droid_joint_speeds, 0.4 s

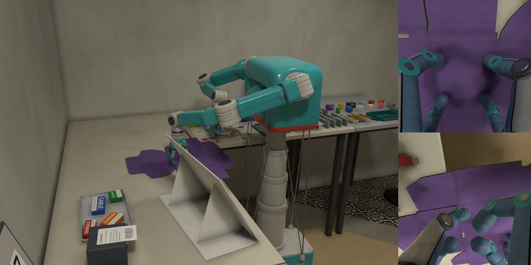R joints 54 49 -77 136 46 -80 52, 311 -131 880, 23 19 -95, 66 69 30, 6, tips 0 0 123, 20 0 91, 0 19 91, -20 0 91. L joints 74 16 -80 57 80 -75 -74, 519 56 835, 0 -1 -100, 63 77 -1, 66, tips 0 39 123, 40 0 123, 0 -40 123, -39 0 123. Torso joints 488. Base. Camera 722 1591 1538, -18 -92 -34, -98 20 -1

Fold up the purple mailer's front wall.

[-0.44, -0.74, -0.42, 0.05, -1.25, -0.79, 1.27, 0.95, 0.000, 0.000, 0.000, 0.000, 0.000, 0.000, 0.000, 0.000, 0.000, 0.000, 0.000, 0.000, 0.00, 0.00, 0.00, 0.01, 0.00, 0.00, 0.01, 0.47, 0.000, 0.002, 0.002, 0.000, 0.000, 0.000, 0.000, 0.000, 0.000, -0.002, 0.000, 0.001, 0.000, 0.000, 0.000, 0.000]
